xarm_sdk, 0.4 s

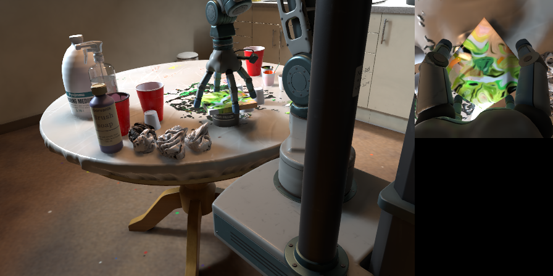R 508 -161 82, 0 0 -100, 38 93 0, 160, tips 0 -94 157, 94 0 157, 0 94 157, -94 0 157. Camera -255 487 446, 72 -53 -45, -62 -78 -7
arm.set_servo_cartesian([508.1, -161.3, 81.6, -180.0, -0.1, 157.9])
arm.set_gripper_position(850)
arm.move_thumb(0.0, -93.8, 157.0)
arm.move_index(94.1, 0.0, 157.2)
arm.move_middle(0.0, 94.2, 157.0)
arm.move_ring(-93.8, 0.0, 157.2)

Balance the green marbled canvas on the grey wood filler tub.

arm.set_servo_cartesian([508.2, -161.3, 92.5, -179.9, -0.1, 157.9])
arm.move_thumb(0.0, -93.4, 157.1)
arm.move_index(94.5, 0.0, 157.2)
arm.move_middle(0.0, 93.4, 157.1)
arm.move_ring(-94.5, 0.0, 157.2)
